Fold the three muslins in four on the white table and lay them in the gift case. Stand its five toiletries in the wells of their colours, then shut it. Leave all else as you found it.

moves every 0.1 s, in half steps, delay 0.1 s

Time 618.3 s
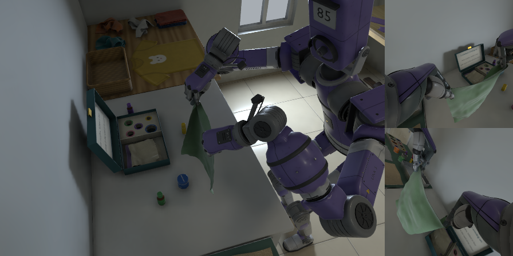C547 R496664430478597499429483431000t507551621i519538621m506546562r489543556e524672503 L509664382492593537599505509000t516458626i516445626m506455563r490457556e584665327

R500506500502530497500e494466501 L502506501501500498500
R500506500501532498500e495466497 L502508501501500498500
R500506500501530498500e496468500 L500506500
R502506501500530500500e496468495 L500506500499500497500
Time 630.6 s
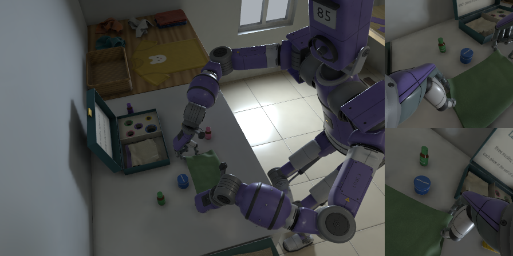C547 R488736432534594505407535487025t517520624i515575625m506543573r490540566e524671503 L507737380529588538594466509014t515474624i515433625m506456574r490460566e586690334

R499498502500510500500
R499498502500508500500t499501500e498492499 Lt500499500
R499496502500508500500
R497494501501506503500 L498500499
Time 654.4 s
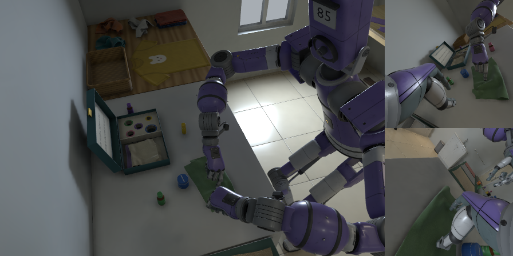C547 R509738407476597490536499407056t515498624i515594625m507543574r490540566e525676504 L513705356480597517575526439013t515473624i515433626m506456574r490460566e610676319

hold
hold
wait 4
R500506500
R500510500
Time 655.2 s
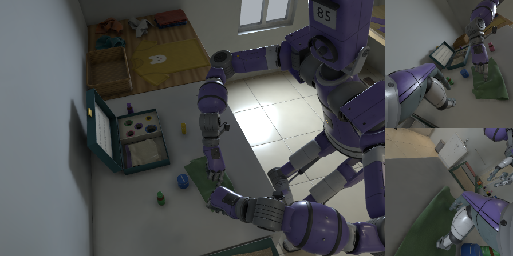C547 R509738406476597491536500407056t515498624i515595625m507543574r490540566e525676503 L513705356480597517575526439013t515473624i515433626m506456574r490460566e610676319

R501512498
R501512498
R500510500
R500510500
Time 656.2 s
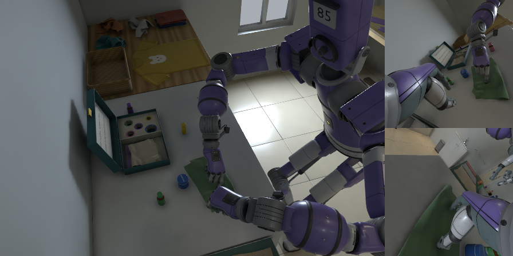C547 R509741406476597491536500407056t515498624i515595625m507543574r490540566e525678503 L513705356480597517575526439013t515473624i515433626m506456574r490460566e610676319

Rt500512500i500487500
Rt501504501i501495501
Rt502510500i502489500m500500498r500500498
Rt502517499i502483499m500500497r500500497
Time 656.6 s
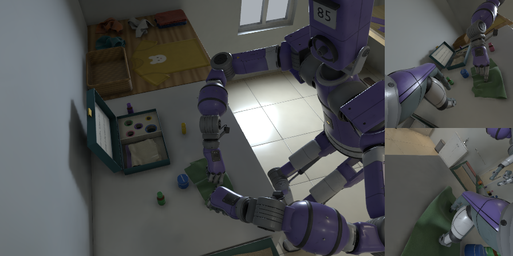C547 R509741406475596491536500407043t514507625i514586626m507543574r490540566e525678502 L513705356480597517575526439013t515473624i515433626m506456574r490460566e610676319

Rt502518498i502482498m500500497r500500497
Rt502517498i501483498m500500497r500500497
Ri500491499m500500497r500500497
Rt501504500i500497500m500500497r500500497
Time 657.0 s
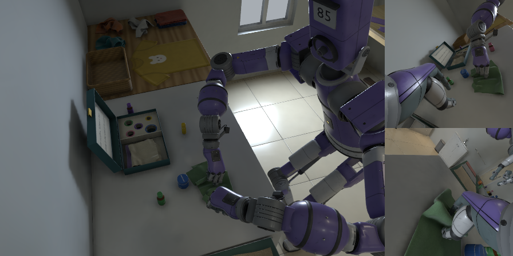C547 R509741406475597491536500407014t515526623i516566624m507544570r490540562e525678503 L513705356480597517575526439013t515473624i515433626m506456574r490460566e610676319

Rm500500497r500501497
Ri500501501m500500497
Rt501499501m500501499r500501499
Rt500498501i499502501m500500501r500500501
Rm500500503r500500502
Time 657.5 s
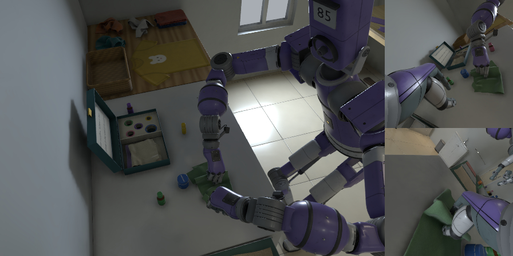C547 R509741406475597491536500407011t515528623i516564624m507544566r490541558e525678502 L513705356480597517575526439013t515473624i515433626m506456574r490460566e610676319

Rm500500503r500500503
Rm500500503r500500503
Rm500500503r500499503
R499500502
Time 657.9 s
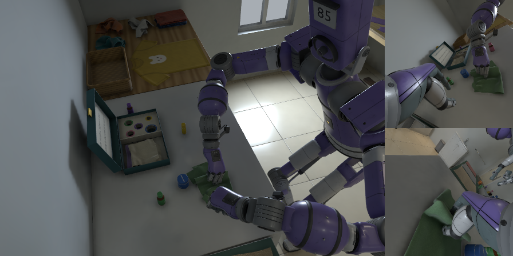C547 R509741406476597491536500407011t515528623i515565624m507544570r490541562e525678503 L513705356480597517575526439013t515473624i515433626m506456574r490460566e610676319

R499492502m499500502r500500502
R499486502i500502501r500500501
R499482502t500496501i500504501m500500502r500500503
Rt500490501i500509501m500500502
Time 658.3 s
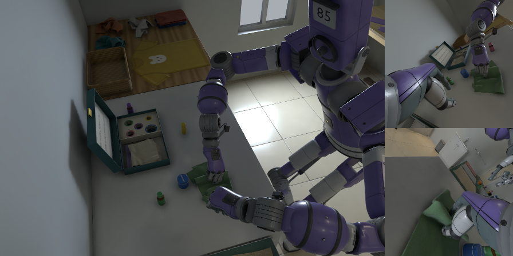C547 R509739407476597491536500407014t515526624i515568625m506543572r490541564e525677503 L512705356480597517575526439013t515473624i515433626m506456574r490460566e610676319

Rt501487500i500513500m500500502r500500501
R500500500
Rt500494500
hold
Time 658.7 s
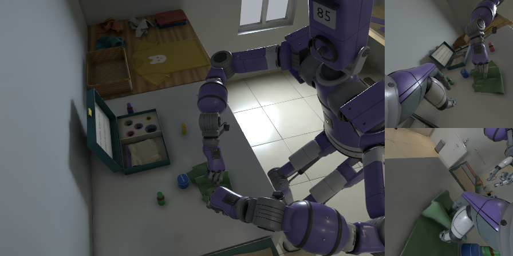C547 R509738407476597491536500407033t515514624i515581625m506543574r490540566e525676503 L512705356480597517575526439013t515473624i515433626m506456574r490460566e610676319

Rt500506500i500497500
Ri500495500
Rt500506500i500495500
Rt500504500i500495500
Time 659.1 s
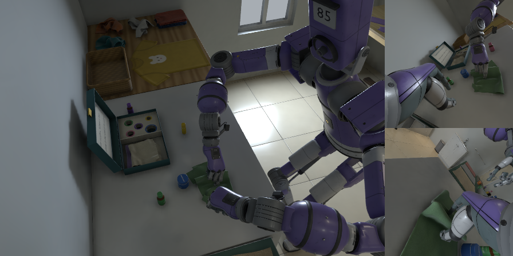C547 R509738407476597491536500407028t515518624i515577625m506543574r490540566e525676503 L513705356480597517575526439013t515473624i515433626m506456574r490460566e610676319

Rt500503500i500495500
Rt500504500i500495500
Rt500504500i500495500
Rt500504500i500495500
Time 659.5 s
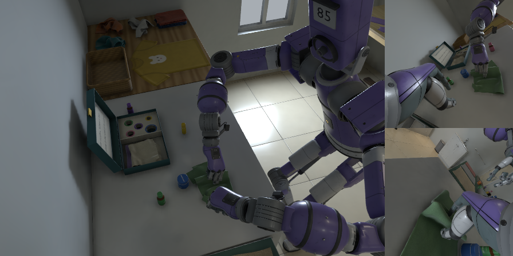C547 R509738407476597491536500407021t515522624i515572626m506543574r490540566e525676503 L513705356480597517575526439013t515473624i515433626m506456574r490460566e610676319

Rt500504500i500495500
Rt500504500i500495500
Rt500504500i500495500
Rt499505500i500494500
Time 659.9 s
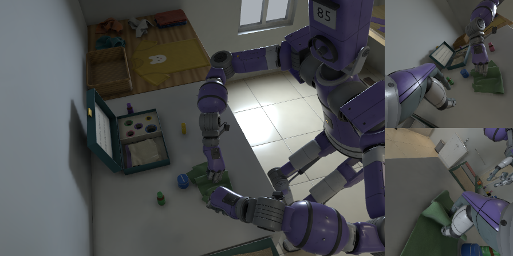C547 R509738407476597491536500407013t516527625i516566626m506543574r490540566e525676503 L513705356480597517575526439013t515473624i515433626m506456574r490460566e610676319

Rt499505500i500494500
Rt499505500i500494500
Rt500505500i500494500
Rt500505500i501494500
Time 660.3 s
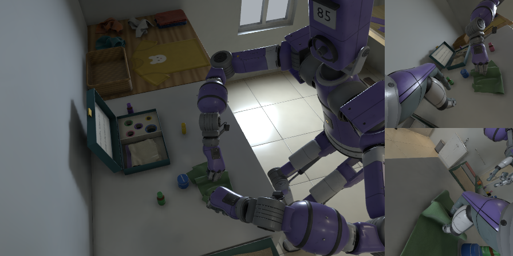C547 R509738407476597491536500407003t515533625i516558626m506543574r490540566e525676503 L513705356480597517575526439013t515473624i515433626m506456574r490460566e610676319

Rt500505500i501494500
Rt500505500i501494499
Rt500505500i501494499
Rt500506499i501494498
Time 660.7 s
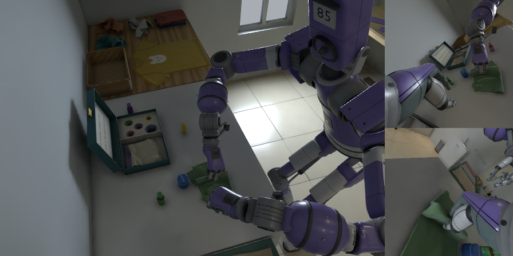C547 R509738407476597491536500407000t515537625i517553626m506543574r490540566e525676503 L513705356480597517575526439013t515473624i515433626m506456574r490460566e610676319

Rt500508499
Rt501508497i501494498
Rt502516495i502487495m500500497r500500498
Rt502522492i503481492r500500497
Rt502523492m500500497r500500497
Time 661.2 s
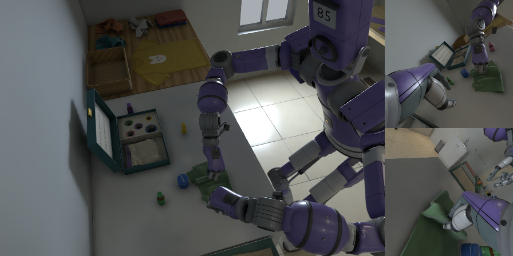C547 R509738407476597491536500407000t515536626i517551625m506543573r490540565e525676503 L513705356480597517575526439013t515473624i515433626m506456574r490460566e610676319

Rt502523492m500500497r500500497
Rm500500497r500500497
Rm500500497r500500497
Rm500500497r500501497
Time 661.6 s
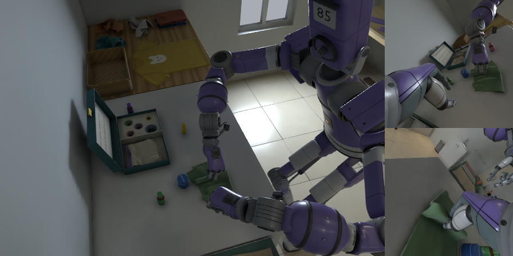C547 R509738407476597491536500407000t515538625i517552626m506543569r490541561e525676503 L513705356480597517575526439013t515473624i515433626m506456574r490460566e610676319

Rm500500497r500501497
Rm500500497
Rm500500497r500501498
Rm500501498
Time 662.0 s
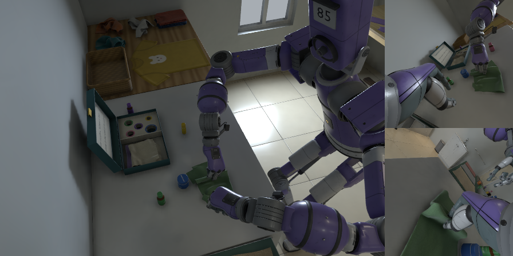C547 R509738407476597491536500407000t515538625i517552626m506544565r490541557e525676503 L513705356480597517575526439013t515473624i515433626m506456574r490460566e610676319

Rr500501499
Rm500501499r500501499
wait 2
R500494500
R501486503
R501480503
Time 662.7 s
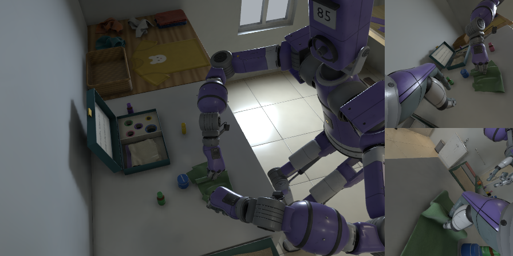C547 R509737407476597491536500407000t515538625i517552626m506545563r490543556e525676503 L513705356480597517575526439013t515473624i515433626m506456574r490460566e610676319

R499478502
R500476500
R500474500
R499472502e497480505
